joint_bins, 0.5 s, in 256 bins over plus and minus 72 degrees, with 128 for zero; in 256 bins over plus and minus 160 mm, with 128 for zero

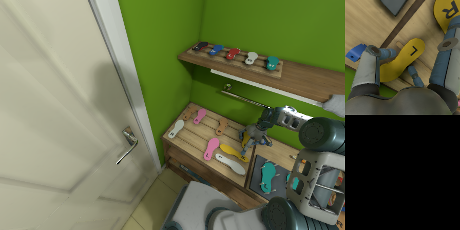R joints 45 -59 39 95 0 46 -72, 589 -13 787, 0 0 -100, 6 100 0, 51, tips 0 -35 157, 124 0 138, 0 35 157, -124 0 138. Torso joints 528. Base. Camera 4 205 1495, 53 35 -77, 55 -83 0

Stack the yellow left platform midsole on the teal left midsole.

128 128 128 128 128 128 128 33 128 138 124 122 128 134 128 112 122 135 128 133 128 128 128 128
